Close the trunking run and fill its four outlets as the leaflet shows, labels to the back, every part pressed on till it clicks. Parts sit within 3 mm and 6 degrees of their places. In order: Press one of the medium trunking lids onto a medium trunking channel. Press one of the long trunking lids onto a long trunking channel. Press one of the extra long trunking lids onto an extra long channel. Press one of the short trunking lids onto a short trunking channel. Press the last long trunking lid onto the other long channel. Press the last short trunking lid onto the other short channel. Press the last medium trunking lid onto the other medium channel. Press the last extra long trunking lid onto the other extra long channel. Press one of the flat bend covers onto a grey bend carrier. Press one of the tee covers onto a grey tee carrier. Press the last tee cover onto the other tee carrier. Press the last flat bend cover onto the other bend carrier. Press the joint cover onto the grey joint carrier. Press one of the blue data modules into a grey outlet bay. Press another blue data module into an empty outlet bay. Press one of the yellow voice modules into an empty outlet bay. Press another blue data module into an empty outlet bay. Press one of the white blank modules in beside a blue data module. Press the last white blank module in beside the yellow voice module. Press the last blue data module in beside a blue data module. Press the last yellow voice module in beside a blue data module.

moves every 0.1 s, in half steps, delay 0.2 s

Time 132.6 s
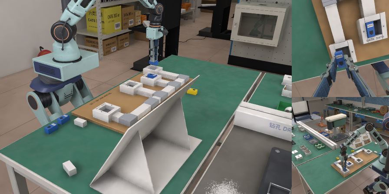C527 R509625633500600500448500415023e451506590

R502528499
R500528500
R500526500
R498526501
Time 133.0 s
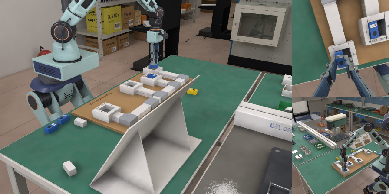C527 R510631632500600500448500415023e454508591

R500524500
R500520500
R500518500
R500506500
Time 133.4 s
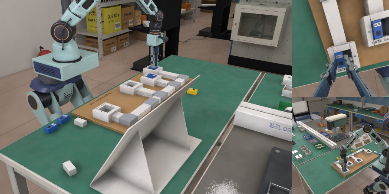C527 R510634632500600500447500415023e455509591

R500494500
R500492500
hold
hold
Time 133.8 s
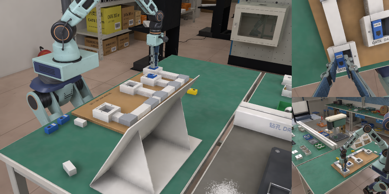C527 R510634632500600500447500415023e455509591

R500492500500502500540
R500492500500502500540
R500492500500500500540
hold
hold
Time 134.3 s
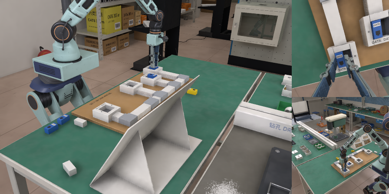C527 R510633633500600500447500415035e454508591

hold
hold
hold
R499492487500502500500
R501478465500504500500
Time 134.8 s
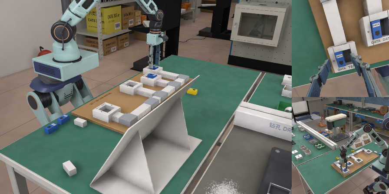C527 R510633632500600500447500415063e454509591

R504476431500508500500
R508488397500514500500
R508498373500520500500
R509498366500522500500
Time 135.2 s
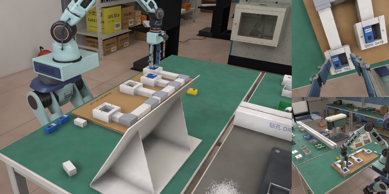C527 R510629622500600500443500418063e450505585

R508500369500524500500
R508500364500526500500e488498442
R509500366500524500500
R510500368498524501500
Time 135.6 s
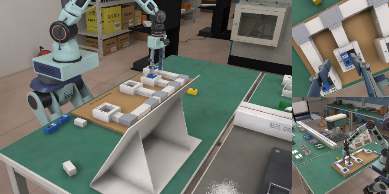C527 R512629593501600500430501429063e446503573

R509500370498520501500
R508500369498518501500
R509500366500512500500
R508500369
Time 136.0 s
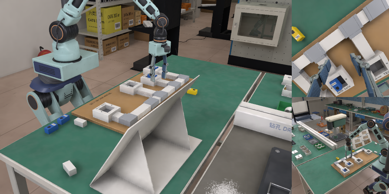C527 R514629564500600500419500441063e445504562

R509500366
R510500368
R510500368
R509500366e502540439
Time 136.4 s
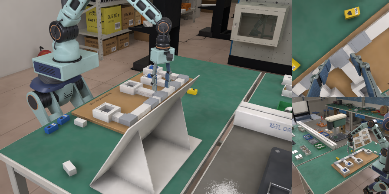C527 R516629535500600501417500444063e445510549

R507506388e503540445
R507514415
R504514451
R502508480
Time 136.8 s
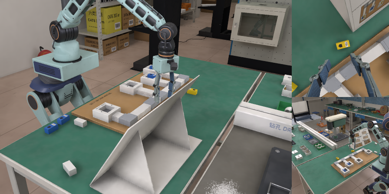C527 R517630508500600501417500444063e446519538

hold
hold
hold
hold
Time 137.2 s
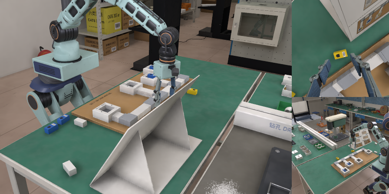C527 R517631504500600500417500444063e447520537

R499526498500502500500
R496552498
R496556498
R499538498
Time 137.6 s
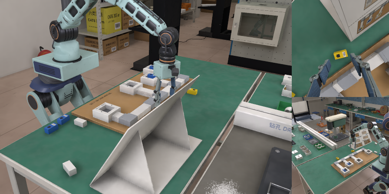C527 R517635504500600500417500445063e448522536

R500518500
hold
hold
hold
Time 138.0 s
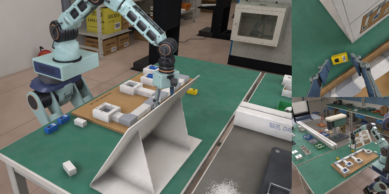C527 R517642504500600500417500445063e450525535

R500500500500500500474
hold
hold
hold
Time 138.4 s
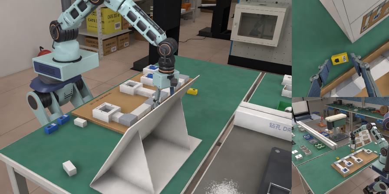C527 R517642504500600500417500445053e450524535

hold
hold
R498482501500496500500
R495446503500488500500
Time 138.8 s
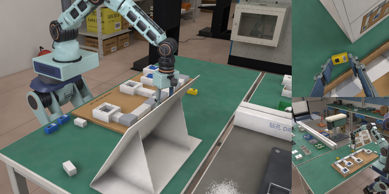C527 R517642504500600500417500445047e450524535

R479422516500470500500
R451418539500444500500
R432440558500426500500
R422470565501420502500
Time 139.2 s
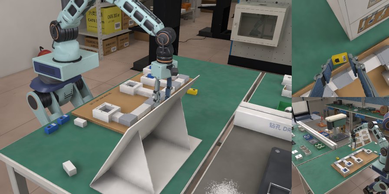C527 R512628508501600499432500427047e441514538

R421494568502418503500e437456515
R427502570502418503500e442464515
R434500574501420502500e451468519
R442500579501418502500e458470524
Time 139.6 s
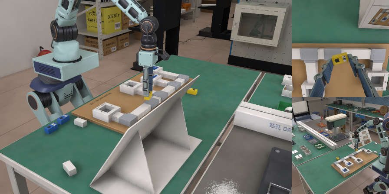C527 R496624522501600499486499401047e427502543

R448500583501418502500
R455502590503420501500
R460500599501422502500
R461500610501420502500
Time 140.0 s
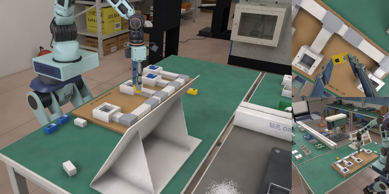C527 R484624541501600499546499411047e418496550

R468504601501430502500
R476512578503452501500
R487514549503474501500
R494508522
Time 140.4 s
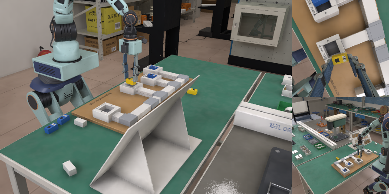C527 R477625562501600499583499444047e416492557

R499502505501498502500
hold
hold
R502504499
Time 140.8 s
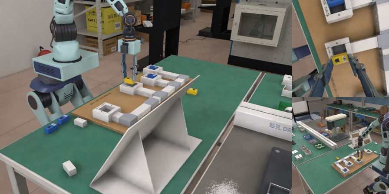C527 R476626564500600500585500448047e416492557

R502512499
R502520499
R502524499
R500526500
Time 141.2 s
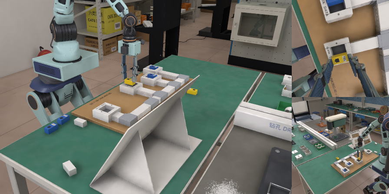C527 R477629564500600500585500448047e418493556

R500528500
R500526500
R500520500
R501516497
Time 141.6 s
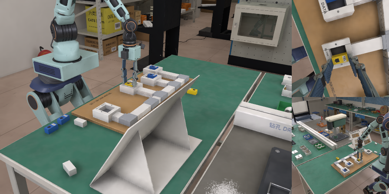C527 R477634564500600500585500448047e422495553

hold
R501506497
R499496498
hold
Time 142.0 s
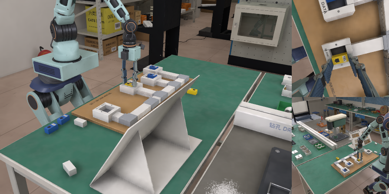C527 R477634564500600500585500448047e422496553

R499494498
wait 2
R501494497500502500516
hold
R500496500500500500500
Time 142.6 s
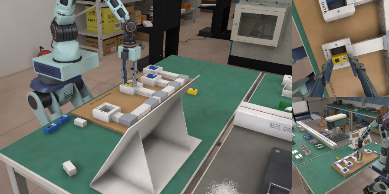C527 R477634564500600500585500447049e422495554

hold
hold
hold
R491492489500504500500
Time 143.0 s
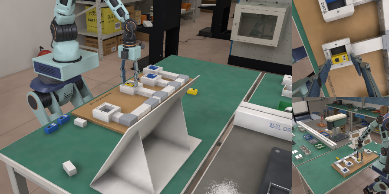C527 R477633564500600500585500447064e422495554

R477478472500508500500
R457476444500518500500
R437486414500534500500
R425496398501546502500e444488500
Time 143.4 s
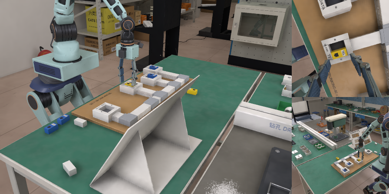C527 R472630558500600499581499442064e415492556

R421500391501552502500
R418502393500556500500
R414500397498558501500
R409498402498560501500
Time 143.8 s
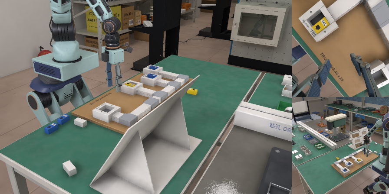C527 R455629535501600501554500416064e404490555

R405500402498564501500
R407500401499566503500
R413500400499564503500
R413500396498562501500
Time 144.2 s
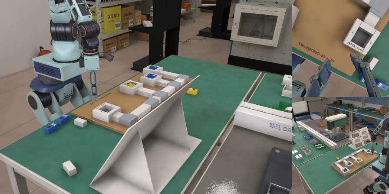C527 R435629514501600501510501400064e397491553

R413500396498558501500e470518460
R415500396499554503500e469522453
R415500396499550503500e470526452
R428506410497538502500e477526456
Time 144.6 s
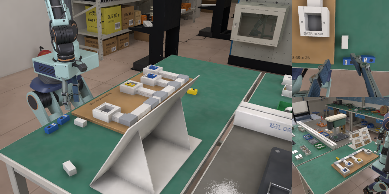C527 R415629491501600501466501406064e390495544

R446514434497524502500
R471514461498514501500
R488508484
hold
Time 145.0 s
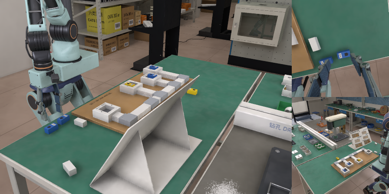C527 R403631476501600501446501416064e385500536

R503500501
hold
hold
hold
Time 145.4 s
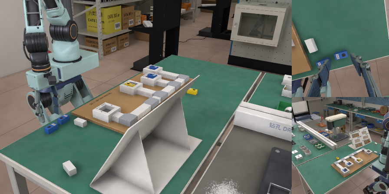C527 R403631476501600500446500416064e385500536

R502500499
hold
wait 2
R497526499
R495550499
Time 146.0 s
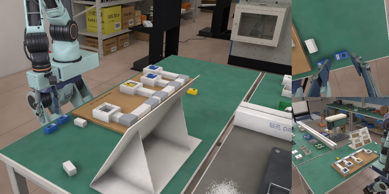C527 R403631476501600500446500416064e386500536

R495552499
R497538499
R500520500
hold
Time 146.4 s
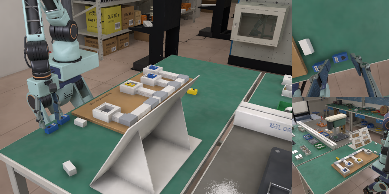C527 R402640475501600500446501416064e385504530

hold
hold
R500500500500500500473
hold
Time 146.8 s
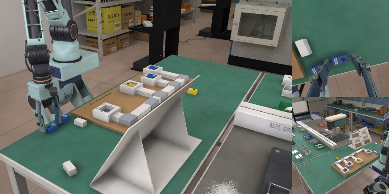C527 R402642475500600500446500416064e385504529

hold
hold
hold
hold
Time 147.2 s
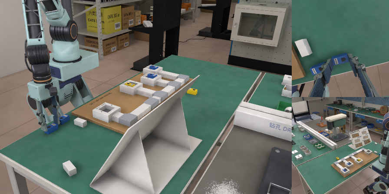C527 R402642475500600500446500416048e385504529

R501482502500504500500
R503450501501510502500
R522426506501526502500
R556422514500548500500
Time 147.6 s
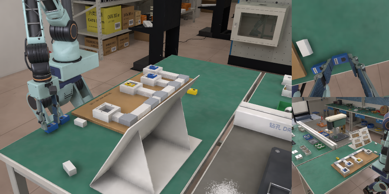C527 R402637475500600500443500418047e386502532

R584440521500566500500
R597468525501574502500
R600490530501576502500
R596500535500576500500
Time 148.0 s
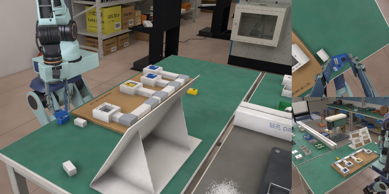C527 R418624479500600500413500451047e396496542

R592502544499576498500e539496517
R591500554499578498500
R591500563500578500500
R589500571500574500500
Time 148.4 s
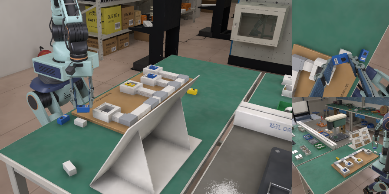C527 R439624489499600500400499506047e407495545

R578504568501562497500
R560510553501542497500
R534512531502522499500
R513508511
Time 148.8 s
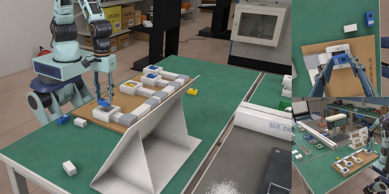C527 R456625503500600500413500549047e415494551

R503502501500502500500
hold
R500500500
hold
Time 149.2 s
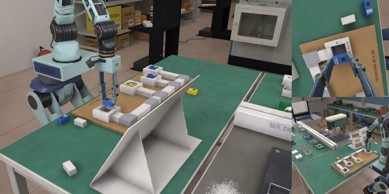C527 R458626504500600500415500552047e416495551

R498502501
R497508499
R496516498500502500500
R496522498
R498526501
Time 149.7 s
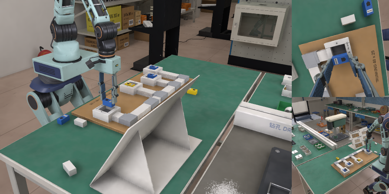C527 R457628504500600500415500553047e417495550

R500528500
R500526500
R500524500
R499520503
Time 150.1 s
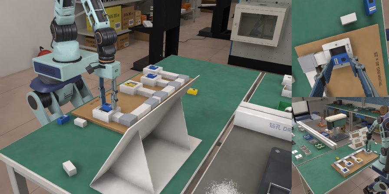C527 R457634504500600500415500553047e419497547

hold
R501512502
R501500502
R501494502
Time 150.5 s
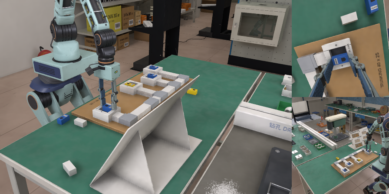C527 R457634504501600499415501553047e419497547

hold
hold
R501494502501500502516
hold
hold
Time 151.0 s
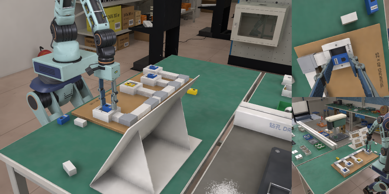C527 R457634504501600499415501553047e419497547

hold
R498498497
R495486482
R491474459
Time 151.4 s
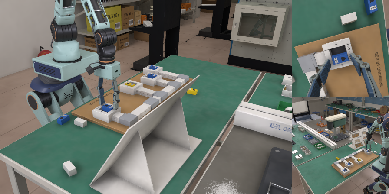C527 R457633504500600499415500553064e419497548

R482480425
R475492397e487524445
R470500383
R470500379
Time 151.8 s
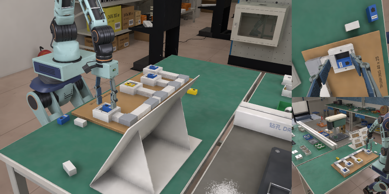C527 R454629492500600500415500553064e416499542

R472502382499504498500
R471502381499510498500
R469500382500516500500
R471500381498520501500
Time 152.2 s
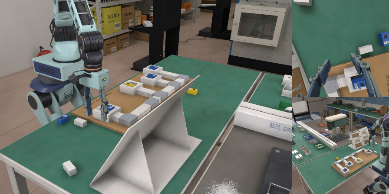C527 R448629466500600501416500555064e415509527

R471502381497524499500
R471502381497526499500
R471500385497524499500
R475500392497520499500
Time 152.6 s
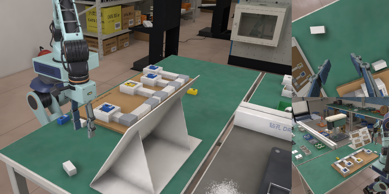C527 R441629440500600501426499567064e415524513

R479506411498514501500
R488516438498508501500
R495514466
hold
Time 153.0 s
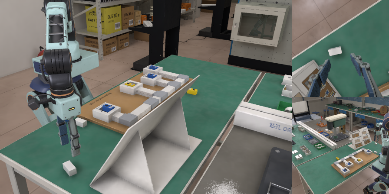C527 R436630420500600502435499576064e415545502

hold
R502498499497500499500
hold
hold
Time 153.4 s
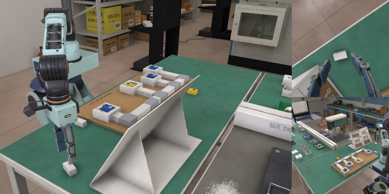C527 R435631417500600501436499577064e415547501

R498526501
R498552501500502500500
R498556501
R499536498
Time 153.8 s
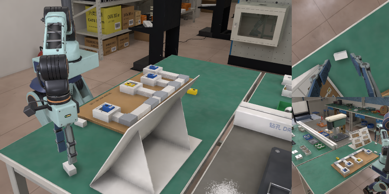C527 R435635417500600500436500577064e415548501

R498518501
R500506500
hold
hold
